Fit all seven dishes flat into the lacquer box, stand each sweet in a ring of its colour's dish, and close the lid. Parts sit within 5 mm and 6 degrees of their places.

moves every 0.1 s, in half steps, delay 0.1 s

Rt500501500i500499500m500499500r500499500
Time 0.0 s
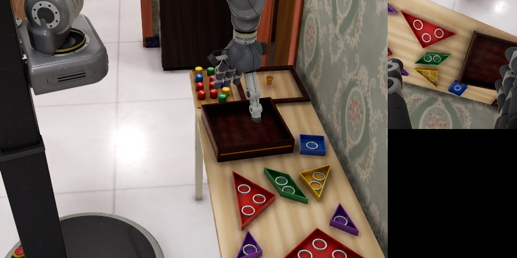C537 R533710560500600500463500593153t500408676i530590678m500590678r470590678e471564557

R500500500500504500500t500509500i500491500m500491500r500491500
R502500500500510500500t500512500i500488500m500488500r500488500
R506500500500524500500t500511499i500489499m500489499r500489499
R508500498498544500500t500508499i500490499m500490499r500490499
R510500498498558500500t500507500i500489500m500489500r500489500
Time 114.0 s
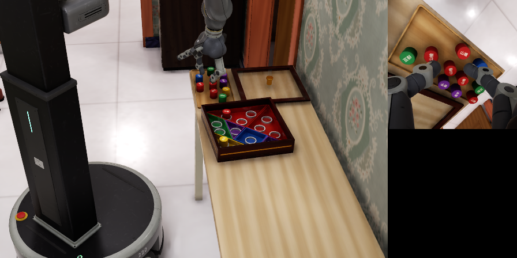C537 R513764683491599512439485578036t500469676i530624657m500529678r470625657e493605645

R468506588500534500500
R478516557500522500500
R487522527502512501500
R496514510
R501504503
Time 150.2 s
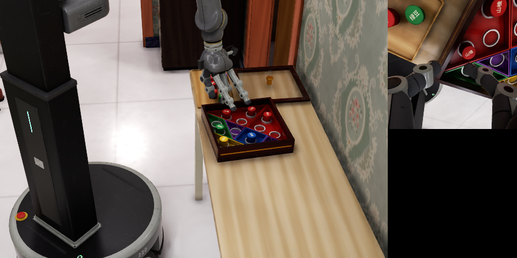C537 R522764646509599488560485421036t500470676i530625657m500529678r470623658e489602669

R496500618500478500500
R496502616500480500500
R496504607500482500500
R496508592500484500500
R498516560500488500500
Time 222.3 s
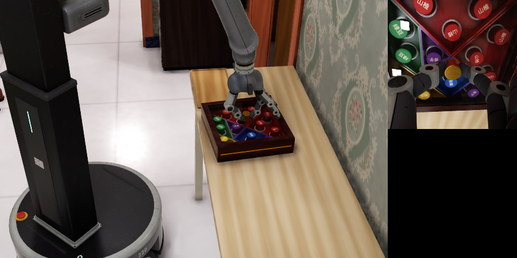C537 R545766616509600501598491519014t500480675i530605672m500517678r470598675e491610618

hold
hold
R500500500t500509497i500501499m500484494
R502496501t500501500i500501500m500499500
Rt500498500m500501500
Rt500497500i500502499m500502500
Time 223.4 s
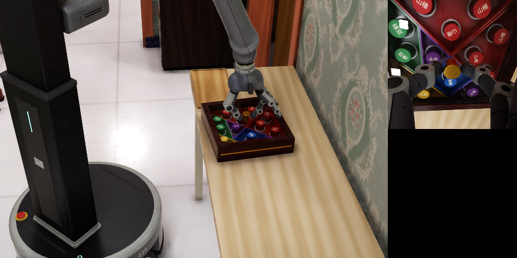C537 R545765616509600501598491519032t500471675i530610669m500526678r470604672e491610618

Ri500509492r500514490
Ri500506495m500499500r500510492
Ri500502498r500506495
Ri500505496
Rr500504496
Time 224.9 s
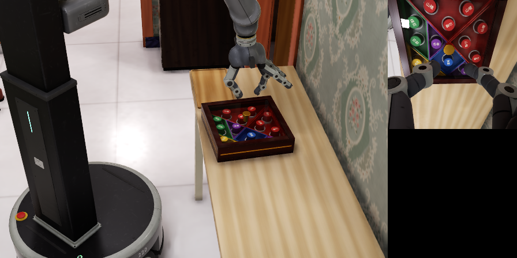C537 R545740616509600501598491519038t500469676i530625657m500529678r470625657e481591619

R500488500
R501496498
hold
hold
hold
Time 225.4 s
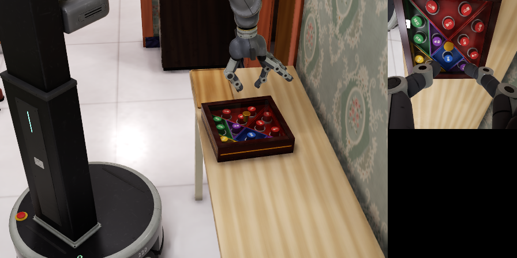C537 R545735616509600501598491519038t500469676i530625657m500529678r470625657e479588620

hold
hold
hold
hold
hold
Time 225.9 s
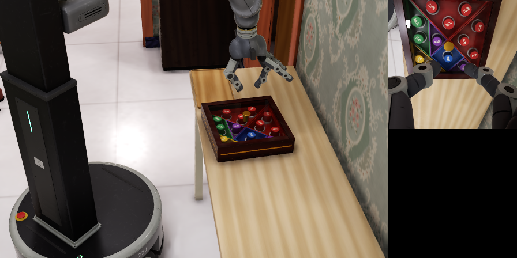C537 R545735616509600501598491519038t500469676i530625657m500529678r470625657e479588620

hold
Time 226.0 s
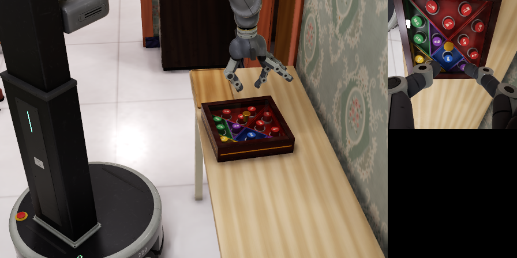C537 R545735616509600501598491519038t500469676i530625657m500529678r470625657e479588620

R500500500
hold
hold
hold
hold
hold
hold
hold
R500500500
done
